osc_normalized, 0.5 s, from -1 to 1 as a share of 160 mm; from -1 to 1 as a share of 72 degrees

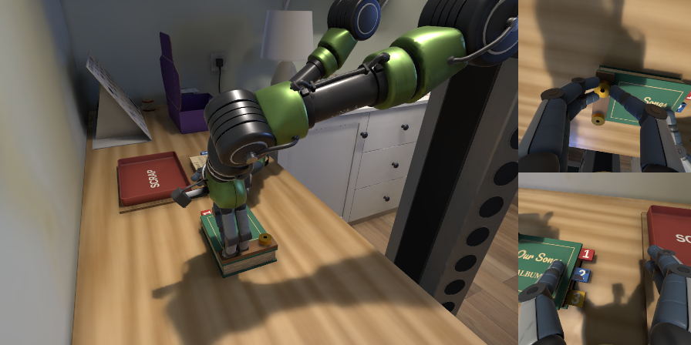R 545 40 52, 76 34 -56, 46 -88 9, 120, tips 0 -69 146, 12 68 147, -12 68 147. L 522 223 62, -3 8 -100, 30 -95 -8, 12, tips 0 15 144, 12 -15 145, -12 -14 145. Base. Camera 543 636 423, -15 -87 -47, -99 16 2

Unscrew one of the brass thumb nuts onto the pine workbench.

[-0.002, -0.003, -0.002, 0.000, 0.000, 0.000, -0.86, 0.000, 0.000, 0.000, 0.000, 0.000, 0.000, 0.000, 0.000, 0.000, 0.005, 0.007, 0.015, -0.002, 0.001, 0.538, 1.00, 0.000, 0.016, 0.012, 0.000, -0.007, 0.003, 0.000, -0.005, 0.003, 0.000, 0.000, 0.000]
